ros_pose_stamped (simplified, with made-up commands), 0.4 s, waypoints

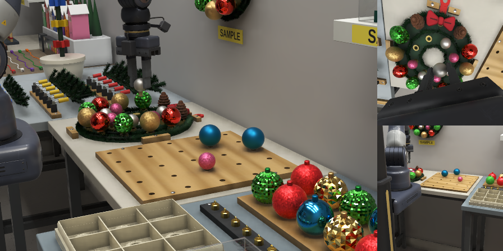R 474 170 107, 0 -1 -100, 49 -87 1, 34. Base. Camera -32 -1342 423, 37 89 -26, 92 -40 -4
pose: {position: {x: 0.4739, y: 0.1702, z: 0.1075}, orientation: {x: 0.967, y: 0.253, z: -0.001, w: 0.003}}
gripper: {position: 0.0336}
base: {forward: 0.0000, left: 0.0000, turn_left: 0.000}

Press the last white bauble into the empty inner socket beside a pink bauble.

pose: {position: {x: 0.4878, y: 0.2523, z: 0.0861}, orientation: {x: 0.967, y: 0.254, z: 0.000, w: 0.000}}
gripper: {position: 0.0306}
base: {forward: -0.0002, left: 0.0000, turn_left: 0.000}
